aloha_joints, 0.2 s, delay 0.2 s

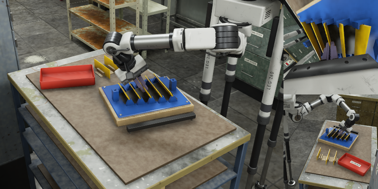R joints -24 115 100 94 47 104 54, 632 -152 77, -44 25 -86, 75 -43 -51, 2. Torso joints 591. Base. Camera 1550 567 750, -67 -53 -52, -63 78 2
[-0.424, 2.013, 1.739, 1.646, 0.824, 1.818, 0.937, 0.02, 0.591, 0.000, 0.000, 0.000]

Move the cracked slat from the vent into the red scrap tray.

[-0.403, 2.025, 1.728, 1.594, 0.812, 1.856, 0.948, 0.00, 0.591, 0.000, 0.000, 0.000]
